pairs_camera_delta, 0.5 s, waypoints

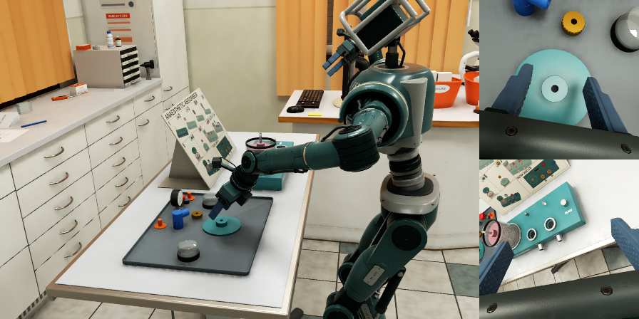R 345 -350 1804, -71 67 21, 33 5 94, 110. L -56 144 1325, -47 66 58, 53 -32 79, 58. Base. Camera 659, -4 -93 -35

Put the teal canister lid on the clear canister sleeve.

R: position x=+0 y=+0 z=+0 | L: position x=+3 y=+28 z=+9 | base forward=+0 left=+0 turn_left=+0.0
